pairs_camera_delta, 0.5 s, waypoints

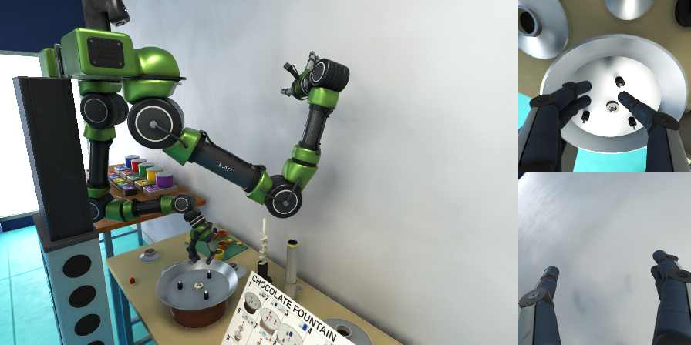R 133 -325 957, -2 -55 84, 64 -65 -41, 126, tips 0 -75 146, 12 74 147, -12 74 147. L -223 341 1127, -2 97 25, 93 11 -34, 36, tips 0 27 145, 12 -26 147, -12 -26 147. Base. Camera 810, 2 -96 -28

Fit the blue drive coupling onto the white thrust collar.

R: position x=+0 y=+0 z=+0 index index_x=+0 index_y=+0 index_z=+0 middle middle_x=+0 middle_y=+0 middle_z=+0 | L: position x=-9 y=-52 z=+218 rotation rx=+2.8 ry=-21.0 rz=-4.7 grip=+1 thumb thumb_x=+0 thumb_y=+0 thumb_z=+0 index index_x=+0 index_y=+0 index_z=+0 middle middle_x=+0 middle_y=+0 middle_z=+0 | base forward=+0 left=+0 turn_left=+0.0
